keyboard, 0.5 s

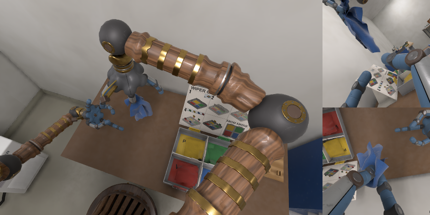R -112 572 354, 0 100 0, -27 0 96, 0, tips 0 -11 183, 116 0 177, -1 8 183, -116 0 177. L -275 833 393, 87 -39 -29, -31 -1 -95, 34, tips 0 27 179, 146 0 157, 0 -27 179, -146 0 157. Base. Camera 1090, 0 88 48, 100 0 0

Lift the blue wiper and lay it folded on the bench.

R> r11 q18 L> d38 r11 s13 k1 l5 x1
